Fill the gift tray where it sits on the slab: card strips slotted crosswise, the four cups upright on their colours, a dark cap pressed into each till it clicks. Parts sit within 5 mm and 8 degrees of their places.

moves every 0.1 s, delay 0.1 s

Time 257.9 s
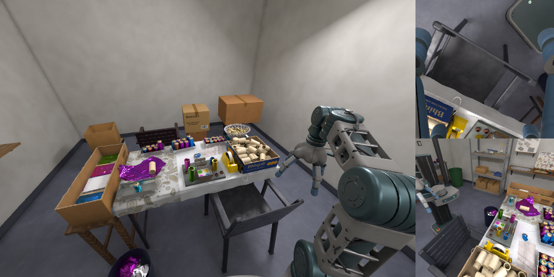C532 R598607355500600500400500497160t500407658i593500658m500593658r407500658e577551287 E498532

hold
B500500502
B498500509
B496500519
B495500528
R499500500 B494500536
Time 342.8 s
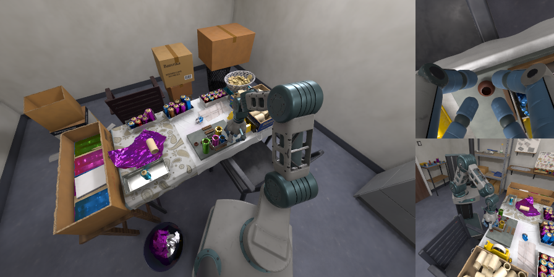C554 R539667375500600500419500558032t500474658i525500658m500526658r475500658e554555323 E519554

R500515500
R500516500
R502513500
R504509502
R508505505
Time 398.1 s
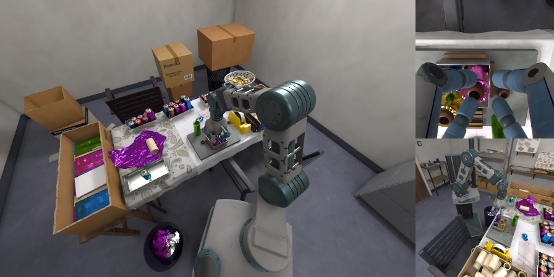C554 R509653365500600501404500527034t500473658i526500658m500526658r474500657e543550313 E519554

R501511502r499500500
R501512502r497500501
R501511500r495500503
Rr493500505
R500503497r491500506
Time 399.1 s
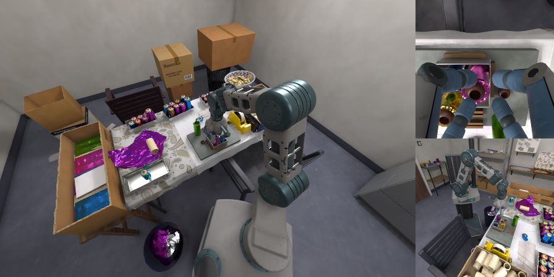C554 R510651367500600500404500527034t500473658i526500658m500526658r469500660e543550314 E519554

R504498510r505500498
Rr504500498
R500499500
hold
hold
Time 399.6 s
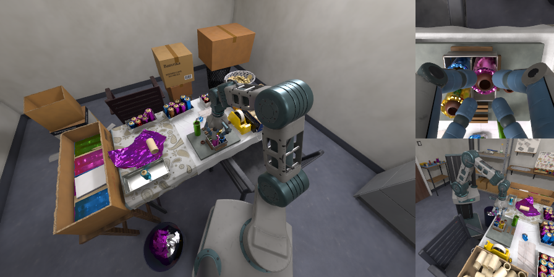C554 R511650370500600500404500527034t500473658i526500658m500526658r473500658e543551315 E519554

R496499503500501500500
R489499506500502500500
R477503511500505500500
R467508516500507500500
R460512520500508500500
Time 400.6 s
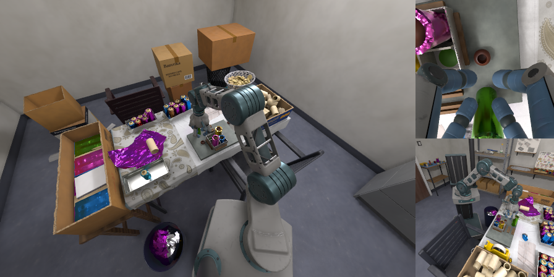C554 R487663382501600499410501543034t500473658i526500658m500527658r473500658e522564330 E519554

R499512501
R500504500
hold
hold
R500500500500501500500
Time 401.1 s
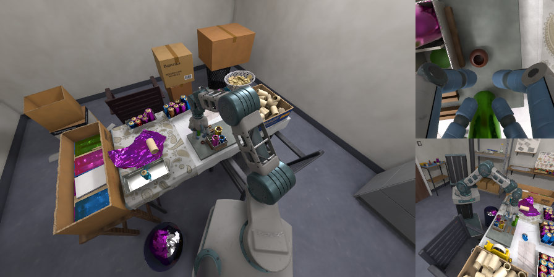C554 R487666383500600500410500543034t500473658i526500658m500527658r473500658e522565331 E519554

R500500500
R500500500500500500500
R501503500
R501508500
R500512500e501508504
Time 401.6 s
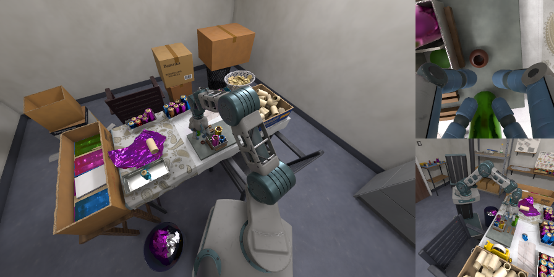C554 R487668383500600500410500543034t500473658i526500658m500527658r473500658e521566331 E519554

R500515500
R501514499
R500512498
R498508495
R497504491
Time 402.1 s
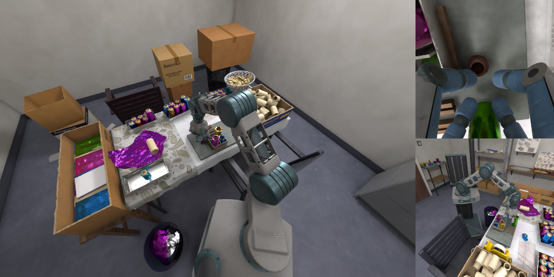C554 R486674382500600500410500543033t500474657i526500658m500527658r473500658e521569333 E519554

R495503487
R494503485
R495503485
R495503486t500497501
R497503489
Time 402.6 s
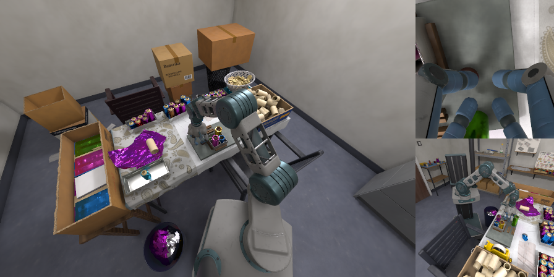C554 R484674376501600500410500543031t500476656i526500658m500527658r473500658e520567329 E519554

R498503494t500496502
Rt500496502
hold
hold
hold
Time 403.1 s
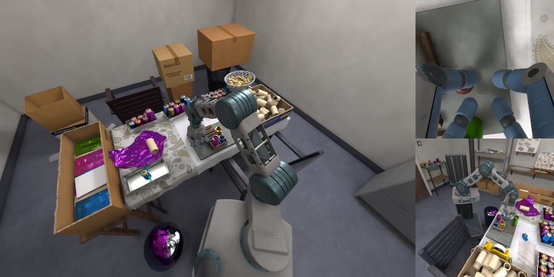C554 R483674374501600500410501543034t500474657i526500658m500527658r473500658e520567329 E519554

R502494500500499501500t500499501i499500500m500499500r501500500
R504485498500497501500
R508477491500491500500t500501500
R511477485500487500500t500502499
R510487487500489500500
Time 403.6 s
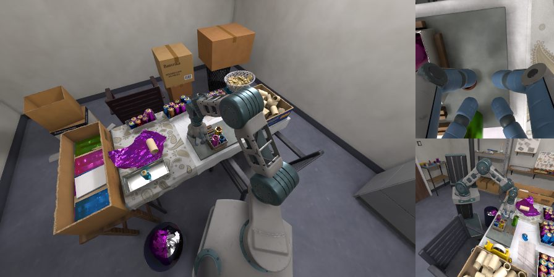C554 R486667371500600500406500533033t500473658i525500657m500526658r474500658e524561324 E519554

R507498493500493500500
R503502497
hold
hold
hold
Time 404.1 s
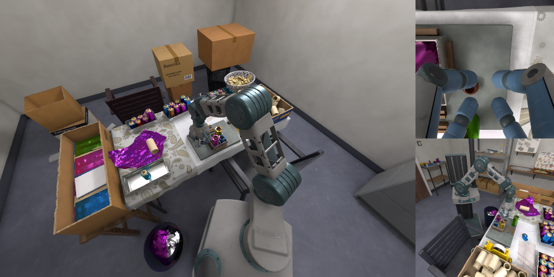C554 R488666369500600500404500527032t500474657i525500657m500526658r474500658e526560323 E519554

R499500508500503500500
R498498517500506500500
R497496528500509500500
R496496534500511500500
R497502527500510500500
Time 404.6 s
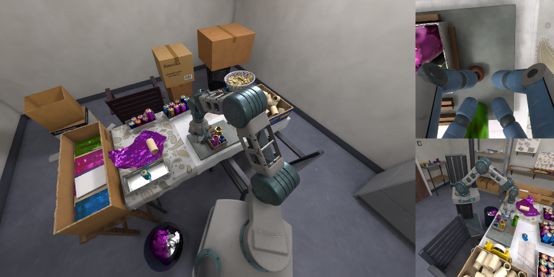C554 R487665379500600500408500538032t500474657i525500657m500526658r474500658e524564328 E519554

R498507516500506500500
R499505506
R499502502
hold
hold
hold
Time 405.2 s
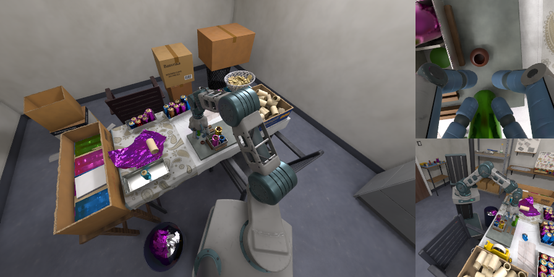C554 R486667383500600500410500543032t500474657i525500657m500526658r474500658e522567331 E519554

R501505500
R501511500
R501515500
R500515499
R500513498
R499510496
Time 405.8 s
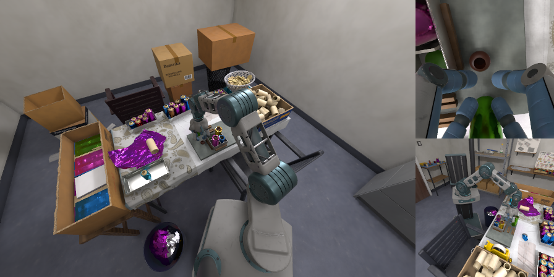C554 R487673383500600500410500543032t500474657i525500657m500526658r474500658e521569333 E519554

R497505493
R496501488
R495500486
R495500486
R495500487
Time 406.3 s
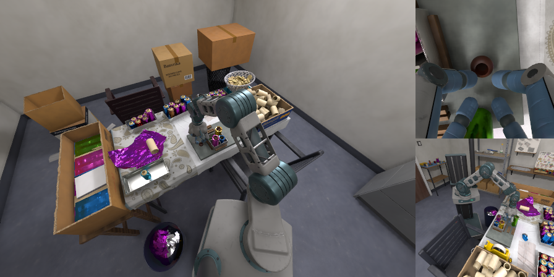C554 R485675378500600500410500543032t500474657i525500657m500526658r474500658e520568331 E519554

R496499489
R498499493
hold
hold
hold
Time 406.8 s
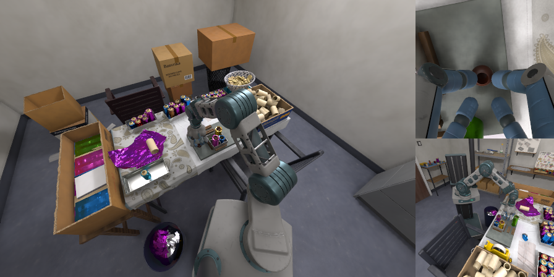C554 R483675374500600500410500543032t500474657i525500657m500526658r474500658e519567329 E519554

R501492499500499500500
R503483496500497500500
R508477490500492500500
R511477486500487500500
R510487488500489500500
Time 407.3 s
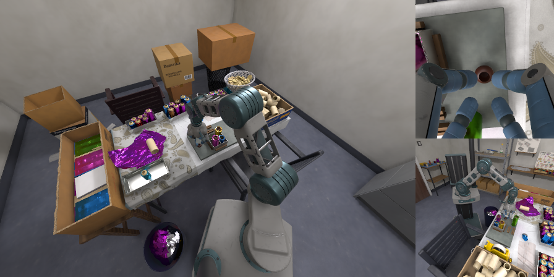C554 R486667370500600500406500533032t500474657i525500657m500526658r474500658e524561324 E519554

R506498493500493500500
R503503497
hold
hold
hold
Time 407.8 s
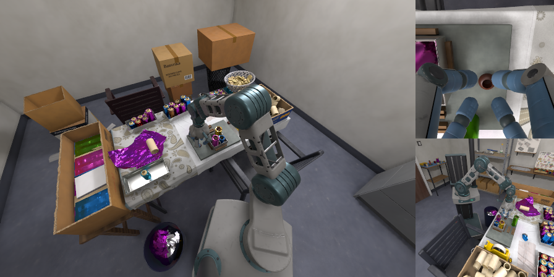C554 R488666369500600500404500527032t500474657i525500657m500526658r474500658e525560323 E519554

R497508503
R495516505
R494522505
R496522503
R499518500
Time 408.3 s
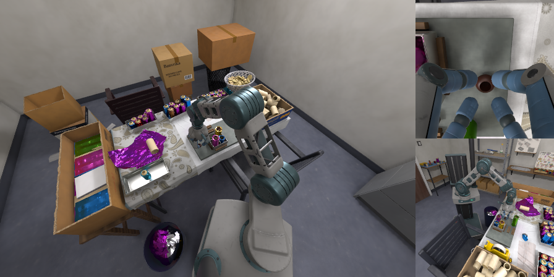C554 R486674370500600500404500527032t500474657i525500657m500526658r474500658e522564327 E519554

R502513497
R507507488
R512502478
R516500471
R517500471
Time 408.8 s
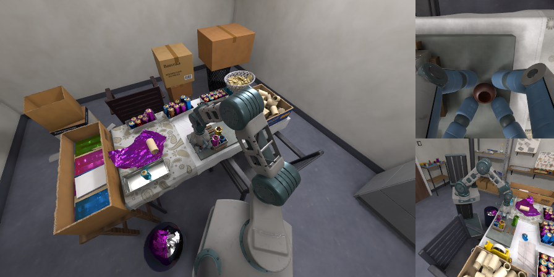C554 R490678363500600501404500527032t500474657i525500657m500526658r474500658e524562324 E519554

R515500475
R512500479
R509501485
R506501490501500501500
R503503494506499503500
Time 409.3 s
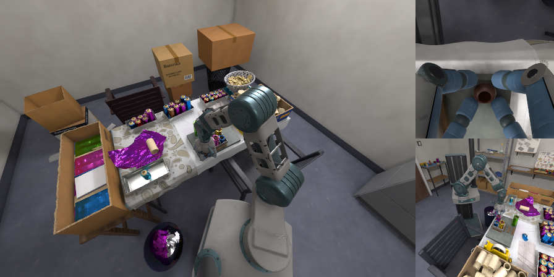C554 R495678353499600502404499527033t500474657i525500657m500526658r474500658e528557318 E519554

R502504496509499505500
R502504497507500504500
hold
hold
hold
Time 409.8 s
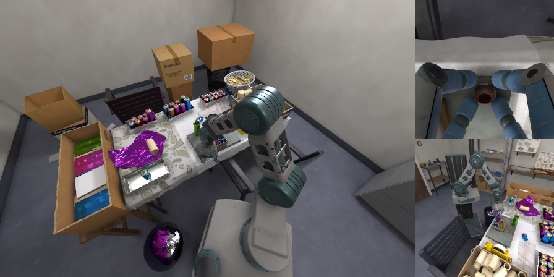C554 R496678352494599512404491526032t500474657i525500657m500526658r474500658e530555315 E519554

Rt500505500i495500500m500495500r506500500
hold
Rt500505500i495500500m500494500
Rt500505500i495500500m500497499r507500499
Rt500502499i496500498m500495498r506500497
Rt500505497i492500496m500490495r511500495
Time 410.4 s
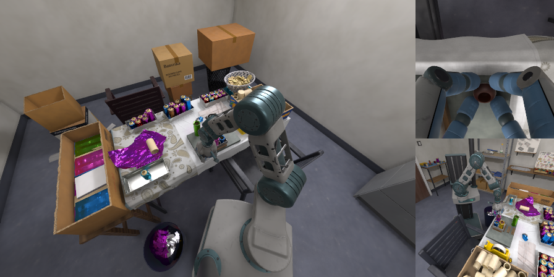C554 R496678353494599512404491526025t500479658i521500658m500524658r475500659e530555315 E519554

Rt500507495i488500493m500485493r515500492
Rt500507496r514500493
Ri489500495m500487494r514500494
hold
R501497499
R501488499
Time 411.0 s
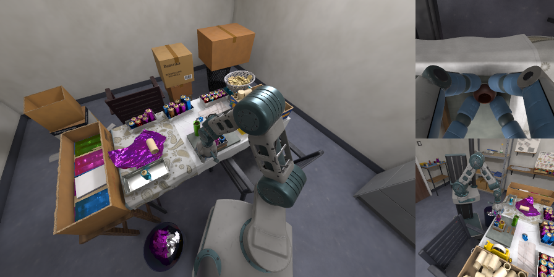C554 R496678352494599511404491527023t500480656i520500657m500523657r477500657e530555315 E519554

R501475502
R503465504
R508459508499500499500
R513457513498500499500
R519458520497500498500
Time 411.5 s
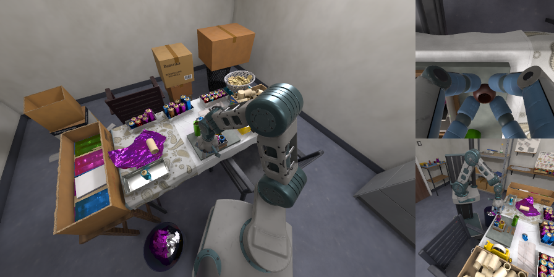C554 R498662354494599510404492527023t500480656i520500657m500523657r477500657e540549308 E519554

R525461526496500498500
R530467530496500498500
R534475533495500497500
R533489533495500497500
R528506529496500498500
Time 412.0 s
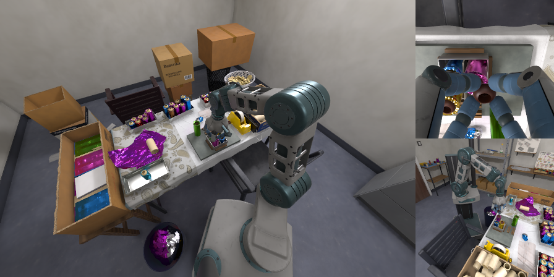C554 R513645368498600503404497527023t500480656i520500657m500523657r477500658e547549312 E519554

R521520521498500498500
R512527512
R505529506500500499500
R503528502
R501523501
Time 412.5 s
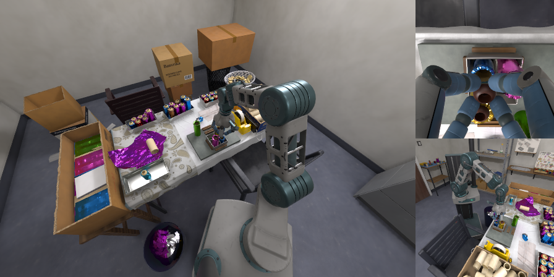C554 R521657376500600500404500527023t500480656i520500657m500523657r477500657e546554321 E519554

R500517500
R500510499
hold
hold
R500500500
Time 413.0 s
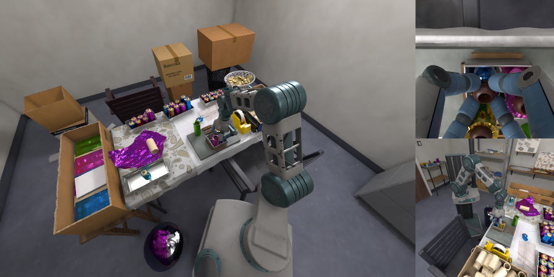C554 R521663376500600500404500527023t500480656i520500657m500523657r477500657e545556323 E519554

hold
Rt500504499i491501496m500490496r510501496
Rt500501500i497500499m500497499r503500499
Rt500499500i501500500m500501500r499500500
Rt500497500i503500500m500503500r497500500
Ri503500500m500503500
